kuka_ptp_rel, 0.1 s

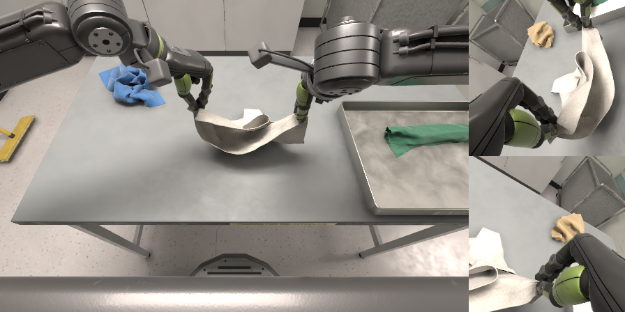R joints 102 42 -96 130 63 -95 104, 425 -140 969, 1 0 -100, 96 -29 0, 0, tips 14 37 125, 22 48 125, 6 49 126, -10 43 56, -22 42 51. L joints 88 46 -79 117 81 -64 21, 440 77 977, 0 -1 -100, -62 78 0, 0, tips 15 -39 125, 22 -50 125, 7 -50 126, -10 -43 56, -22 -42 51. Torso joints 371. Base. Head 0 58. Camera 92 0 1325, 53 0 -85, 0 -100 0

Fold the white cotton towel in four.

R: PTP_REL {A1 1.36, A2 0.80, A3 1.56, A4 -0.85, A5 2.07, A6 0.09, A7 -2.86}
L: PTP_REL {A1 1.09, A2 0.20, A3 1.20, A4 -1.13, A5 2.86, A6 -1.22, A7 -2.55}
L: GRIP(0.2)
